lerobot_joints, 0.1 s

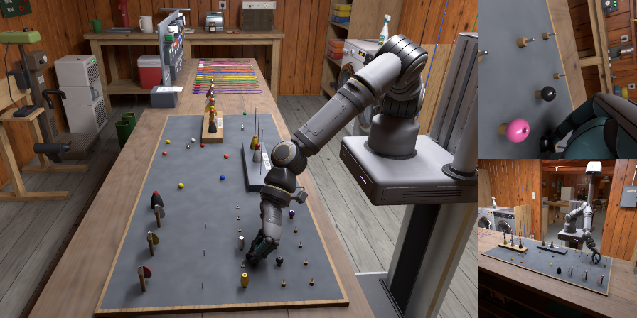R joints -60 51 -32 91 107 31 -146, 507 368 25, 50 0 -87, 0 100 0, 4, tips 13 27 105, 13 50 106, 6 37 60. Torso joints 580. Base. Camera 572 907 535, -5 -88 -46, -100 6 0
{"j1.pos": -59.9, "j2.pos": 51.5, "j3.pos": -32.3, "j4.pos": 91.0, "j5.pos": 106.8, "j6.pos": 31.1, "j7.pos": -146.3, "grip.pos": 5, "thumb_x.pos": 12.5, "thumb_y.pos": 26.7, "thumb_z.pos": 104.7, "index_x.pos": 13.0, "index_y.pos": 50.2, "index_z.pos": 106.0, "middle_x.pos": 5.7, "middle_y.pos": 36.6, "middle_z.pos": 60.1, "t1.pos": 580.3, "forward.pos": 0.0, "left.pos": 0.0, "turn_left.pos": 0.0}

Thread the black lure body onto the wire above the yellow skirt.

{"j1.pos": -60.2, "j2.pos": 49.3, "j3.pos": -33.0, "j4.pos": 91.8, "j5.pos": 103.8, "j6.pos": 31.2, "j7.pos": -143.9, "grip.pos": 0, "thumb_x.pos": 12.7, "thumb_y.pos": 32.2, "thumb_z.pos": 103.6, "index_x.pos": 13.9, "index_y.pos": 44.7, "index_z.pos": 104.9, "middle_x.pos": 5.7, "middle_y.pos": 36.6, "middle_z.pos": 59.1, "t1.pos": 580.4, "forward.pos": 0.0, "left.pos": -0.1, "turn_left.pos": 0.0}
